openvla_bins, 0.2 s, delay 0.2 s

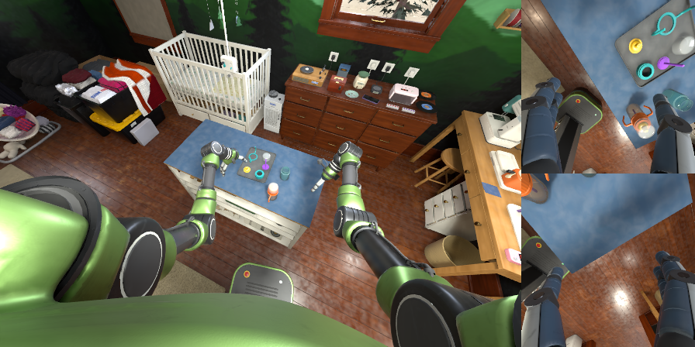R 336 43 940, 1 43 90, 77 -58 27, 126, tips 0 -75 146, 12 74 147, -12 74 147. L -150 -37 990, 3 44 90, 85 -48 20, 126, tips 0 75 145, 12 -74 147, -12 -74 147. Base. Camera 1055, 0 -54 -84

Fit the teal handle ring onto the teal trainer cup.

128 127 130 127 128 128 255 128 128 128 128 128 128 128 128 128 128 127 130 127 128 128 255 128 128 128 128 128 128 128 128 128 160 135 124
